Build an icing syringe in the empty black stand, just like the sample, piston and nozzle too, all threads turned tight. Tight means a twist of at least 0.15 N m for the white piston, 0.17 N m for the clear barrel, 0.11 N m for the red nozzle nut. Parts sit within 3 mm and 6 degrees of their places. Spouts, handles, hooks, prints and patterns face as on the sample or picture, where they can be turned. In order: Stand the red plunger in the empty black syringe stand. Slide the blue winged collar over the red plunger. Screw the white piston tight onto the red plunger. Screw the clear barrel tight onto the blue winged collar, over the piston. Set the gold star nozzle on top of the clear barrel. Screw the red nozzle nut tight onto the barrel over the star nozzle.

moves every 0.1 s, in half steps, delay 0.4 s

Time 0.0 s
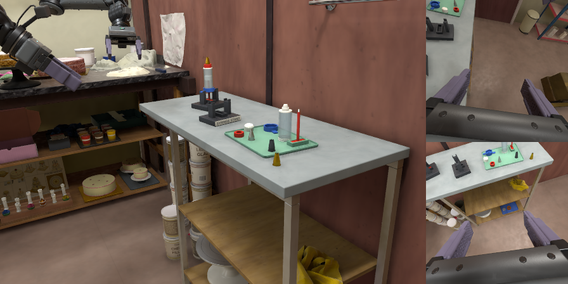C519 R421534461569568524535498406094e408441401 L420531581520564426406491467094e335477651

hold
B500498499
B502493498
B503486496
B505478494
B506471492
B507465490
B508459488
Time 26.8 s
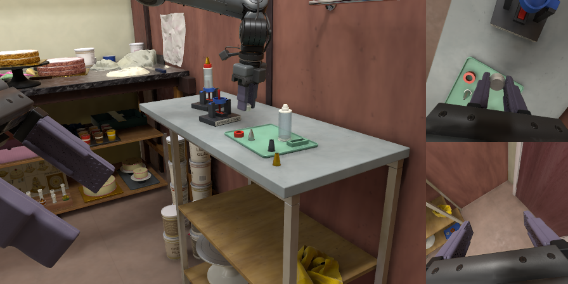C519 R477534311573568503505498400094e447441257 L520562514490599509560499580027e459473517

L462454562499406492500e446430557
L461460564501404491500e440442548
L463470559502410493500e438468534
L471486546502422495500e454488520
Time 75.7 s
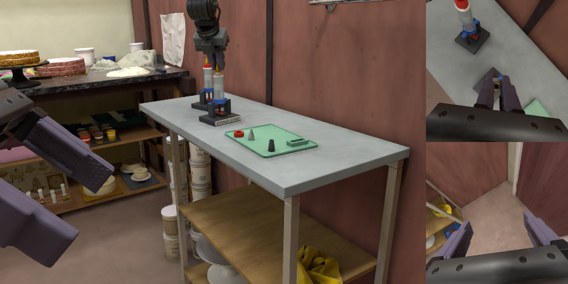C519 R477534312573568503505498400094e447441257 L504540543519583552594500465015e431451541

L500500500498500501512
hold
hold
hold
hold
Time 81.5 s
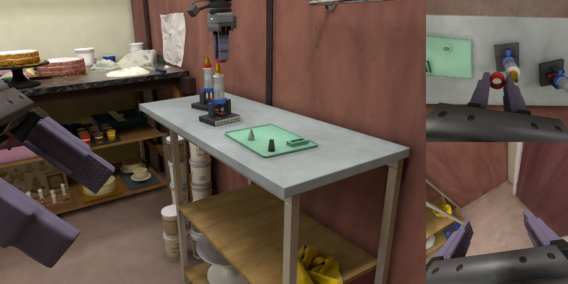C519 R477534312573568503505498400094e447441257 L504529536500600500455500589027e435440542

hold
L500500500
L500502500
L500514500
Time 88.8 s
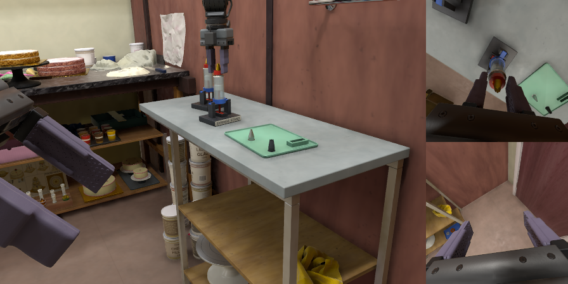C519 R477534312573568503505498400094e447441257 L503543541500600500589500455035e438439542

L500500500500398500500
L500500500500398500500e502504499
L500502500500398500500
L502502499500398500500
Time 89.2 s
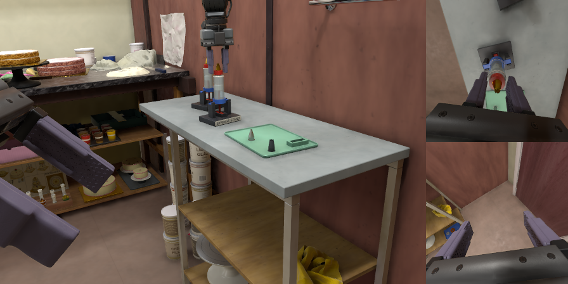C519 R477534312573568503505498400094e447441257 L503543541500600500591500541035e436442542

L499502498500398500500
L500500500500398500500
L500500500500396500500
L500500500498396501500e502504499
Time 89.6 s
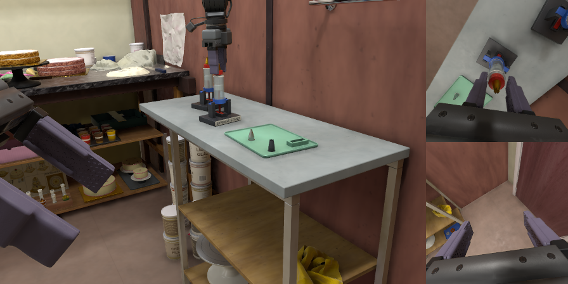C519 R477534312573568503505498400094e446441257 L503543541500600500536500593035e436443542

L500500500500398500500
L500500500500398500500
L500502500500400500500
L501500502500416500500
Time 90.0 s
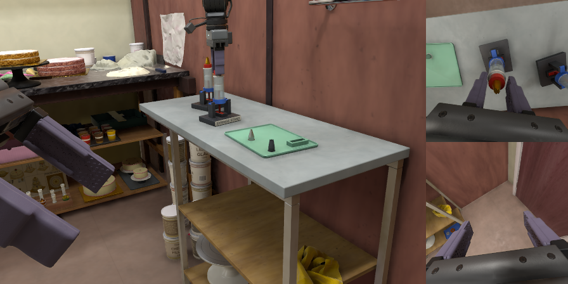C519 R477534312573568503505498400094e447441257 L503543541500600500459500591035e436445541

L500500500500436500500
L500500500500462500500
hold
hold
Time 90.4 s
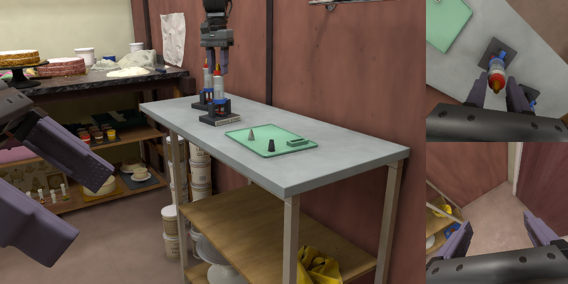C519 R477534312573568503505498400094e447441257 L503543541500600500409500542035e435447541

L500500500500502500491
hold
hold
hold
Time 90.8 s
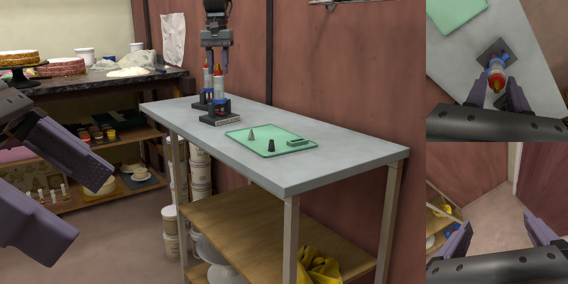C519 R477534312573568503505498400094e447441257 L503543541500600500403500526035e435448541

hold
hold
L500500500500526500500
L500500500500554500500
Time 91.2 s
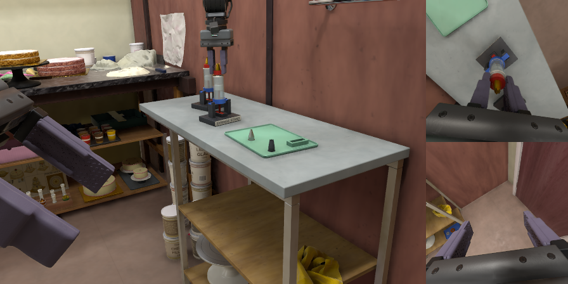C519 R477534312573568503505498400094e447441257 L503543541500600500404500526027e435448541

L500500500500578500500e501486502
L500500500500594500500
L500500500500602500500
L500500500500602500500
L500500500500602500500
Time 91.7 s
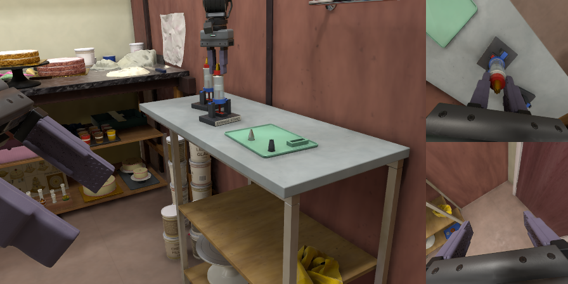C519 R477534312573568503505498400094e447441257 L503543541500600500419500559027e435446541

L500500500500602500500
L500500500500602500500e503484501
L500500500500604500500
L500500500500604500500
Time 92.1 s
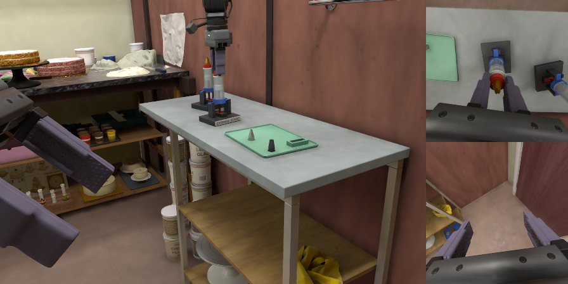C519 R477534312573568503505498400094e447441257 L503543541500600500484500599027e436445541

L500500500500602500500
L500500500500602500500
L500500500500602500500
L500500500500602500500
